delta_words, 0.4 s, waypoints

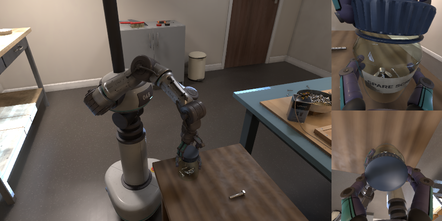R 73 527 565, -3 100 3, -83 0 -55, 60, tips 0 -37 96, 8 34 96, -8 34 96. L 73 595 568, -7 17 -98, -100 0 7, 70, tips 0 40 96, 8 -42 97, -8 -41 97. Camera 1293, -1 53 85, 100 2 0

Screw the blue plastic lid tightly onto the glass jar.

R right 0 cw 1 open 1t500499500i500501500m500501500 L right 0 ccw 2 open 1t500501500i500499500m500499500
